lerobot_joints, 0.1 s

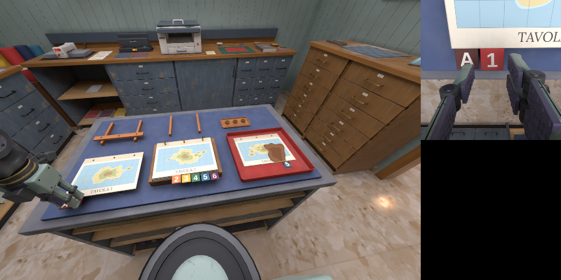R joints -112 101 79 107 76 97 3, 477 392 917, -1 0 -100, -1 -100 0, 38. Torso joints 618. Base. Camera 236 -13 1350, 70 -11 -71, -16 -99 0
{"j1.pos": -112.3, "j2.pos": 100.8, "j3.pos": 79.0, "j4.pos": 107.3, "j5.pos": 76.2, "j6.pos": 97.4, "j7.pos": 3.4, "grip.pos": 32, "t1.pos": 617.8, "forward.pos": 0.0, "left.pos": 0.0, "turn_left.pos": 0.0}

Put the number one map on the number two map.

{"j1.pos": -112.5, "j2.pos": 99.9, "j3.pos": 80.3, "j4.pos": 108.4, "j5.pos": 77.3, "j6.pos": 96.3, "j7.pos": 2.0, "grip.pos": 32, "t1.pos": 617.8, "forward.pos": 0.0, "left.pos": 0.0, "turn_left.pos": 0.0}
